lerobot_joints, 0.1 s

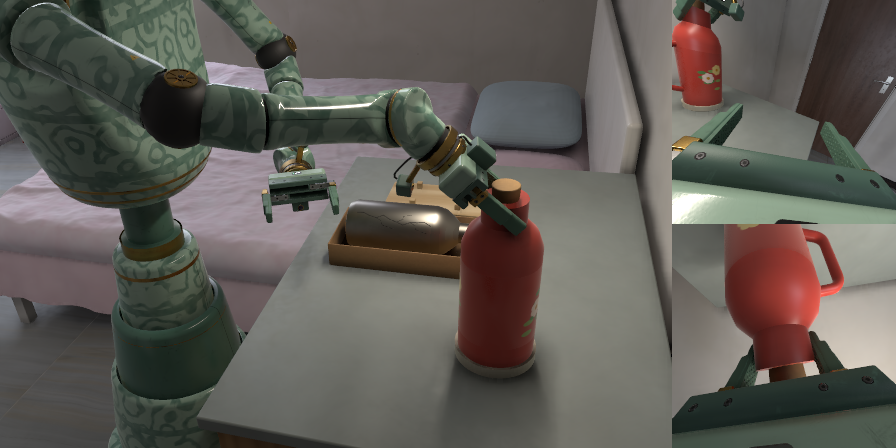R joints 71 19 -83 57 51 -49 62, 712 -141 259, 74 10 -67, -14 99 0, 63. L joints 27 35 -85 88 -135 -34 5, 339 -7 148, 41 -91 -1, -91 -41 0, 110. Torso joints 482. Base. Camera 736 -975 729, -28 81 -51, 95 29 -7
{"right_j1.pos": 71.5, "right_j2.pos": 18.7, "right_j3.pos": -82.7, "right_j4.pos": 56.8, "right_j5.pos": 51.3, "right_j6.pos": -48.5, "right_j7.pos": 61.6, "right_grip.pos": 57, "left_j1.pos": 26.7, "left_j2.pos": 34.9, "left_j3.pos": -84.8, "left_j4.pos": 88.5, "left_j5.pos": -135.3, "left_j6.pos": -34.1, "left_j7.pos": 5.2, "left_grip.pos": 100, "t1.pos": 481.5, "forward.pos": 0.0, "left.pos": 0.0, "turn_left.pos": 0.0}

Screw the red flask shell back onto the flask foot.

{"right_j1.pos": 71.5, "right_j2.pos": 18.3, "right_j3.pos": -82.7, "right_j4.pos": 55.7, "right_j5.pos": 52.5, "right_j6.pos": -48.2, "right_j7.pos": 60.4, "right_grip.pos": 94, "left_j1.pos": 26.8, "left_j2.pos": 34.9, "left_j3.pos": -84.8, "left_j4.pos": 88.5, "left_j5.pos": -135.3, "left_j6.pos": -34.0, "left_j7.pos": 5.3, "left_grip.pos": 100, "t1.pos": 481.5, "forward.pos": 0.0, "left.pos": 0.0, "turn_left.pos": 0.0}
